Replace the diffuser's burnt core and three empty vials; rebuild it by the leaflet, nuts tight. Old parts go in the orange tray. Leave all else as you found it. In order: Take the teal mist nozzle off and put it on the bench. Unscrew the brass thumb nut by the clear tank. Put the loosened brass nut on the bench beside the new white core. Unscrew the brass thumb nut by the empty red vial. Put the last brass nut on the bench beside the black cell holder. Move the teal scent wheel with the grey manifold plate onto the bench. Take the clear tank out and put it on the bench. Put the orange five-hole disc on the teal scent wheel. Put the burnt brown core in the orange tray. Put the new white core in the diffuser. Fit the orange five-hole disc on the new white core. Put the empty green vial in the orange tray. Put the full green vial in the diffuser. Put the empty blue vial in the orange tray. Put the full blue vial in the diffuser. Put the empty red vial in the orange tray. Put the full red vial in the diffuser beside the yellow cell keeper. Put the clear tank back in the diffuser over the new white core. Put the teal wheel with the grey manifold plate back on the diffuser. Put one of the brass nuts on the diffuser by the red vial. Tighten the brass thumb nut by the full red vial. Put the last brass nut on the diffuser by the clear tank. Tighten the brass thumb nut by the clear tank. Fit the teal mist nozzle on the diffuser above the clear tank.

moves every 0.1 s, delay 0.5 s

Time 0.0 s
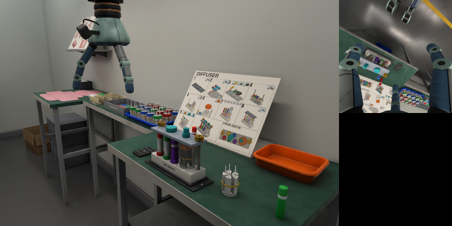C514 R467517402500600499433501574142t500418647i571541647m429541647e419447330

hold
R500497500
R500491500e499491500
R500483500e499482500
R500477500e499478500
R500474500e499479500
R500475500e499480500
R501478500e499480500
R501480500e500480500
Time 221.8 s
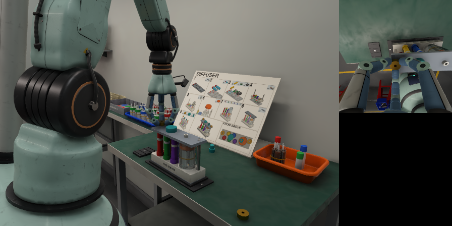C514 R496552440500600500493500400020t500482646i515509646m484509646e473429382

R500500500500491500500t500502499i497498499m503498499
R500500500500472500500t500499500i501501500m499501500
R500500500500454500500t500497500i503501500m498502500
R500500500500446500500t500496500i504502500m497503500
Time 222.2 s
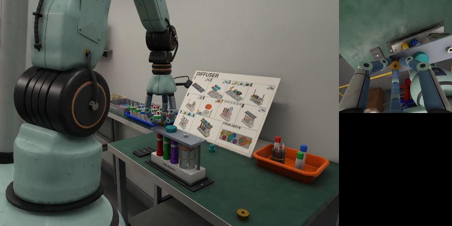C514 R495552440500600500482500402020t500482646i515509646m484509646e473429382

R500500500501445500500
R500500500501444500500t500498500i503502500m499501500
R500500500500445499500i503501500m499500500
R500500500500444499500t500499500
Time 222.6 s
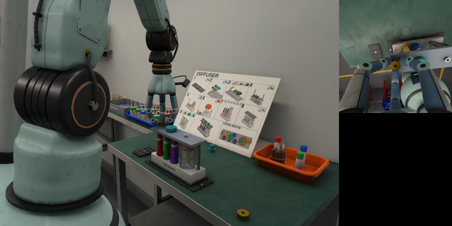C514 R495552440500600500522500403024t500480646i516510647m482510646e473429382

R500500500500445500500t500499500m499500500
R500500500500445500500
R500500500500445500500
R500500500500444500500
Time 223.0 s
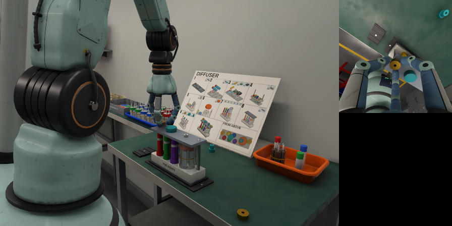C514 R495552440500600500587500451030t500477646i520512646m480512646e473429382

R500500500500444500500
R500500500500445499500
R500500500500444499500
R500500500500445500500
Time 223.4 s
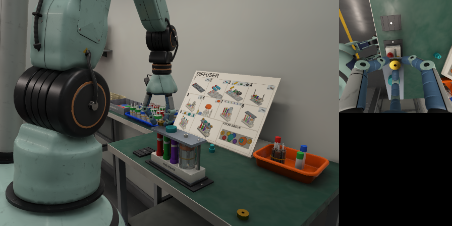C514 R495552440500600500595500532032t500476646i521512647m479512646e473429382

R500500500500444500500
R500500500500444500500
R500500500500444499500
R500500500500445499500
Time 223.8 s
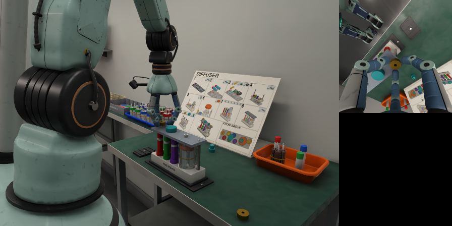C514 R495552440500600500540500592032t500476646i521512647m479512646e473429382

R500500500500445500500
R500500500500445500500
R500500500500444500500
R500500500500444499500
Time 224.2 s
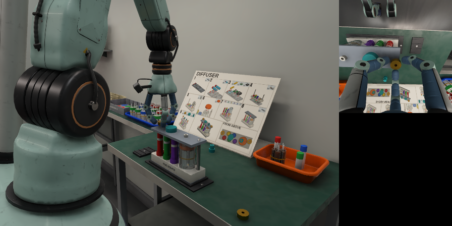C514 R495552440500600500458500591032t500476646i521512647m479512646e473429382

R500500500501445499500
R500500500500445500500
R500500500500444500500
R500500500500444500500
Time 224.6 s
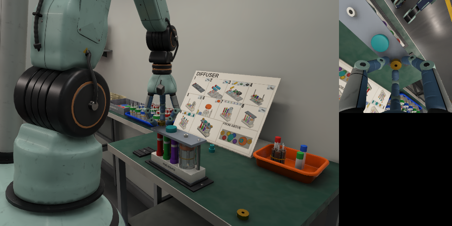C514 R495552440500600500404500529032t500476646i521512647m479512646e473429382

R500500500500448499500
R500500500500467499500
R500500500500488500500
R500500500
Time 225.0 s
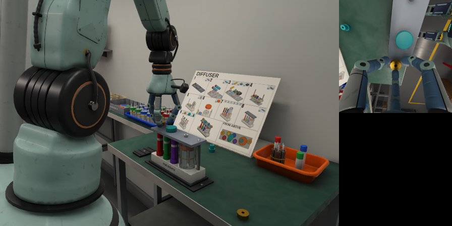C514 R495552440500600500414500449032t500476646i521512647m479512646e473429382

hold
Rt500505500i496498500m504498500
R500500500501503500500
R499500500501509500500i496498500m504498500
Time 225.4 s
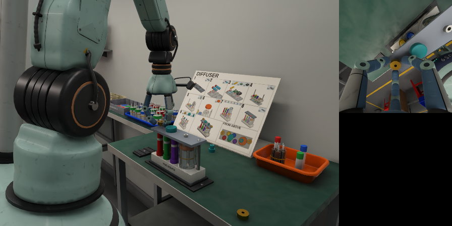C514 R495552440500600500449500414032t500476646i521512647m479512646e473429382

R499500499500527500500t500505500i496497500m504498500
R500500500499545501500t500502500i496497500m504498500
R500500500500554501500t500501499i498499499m501499499
R500500500500556500500t500505497i493497496m506496496
R500500500500555500500t500509496i488495494m511492494
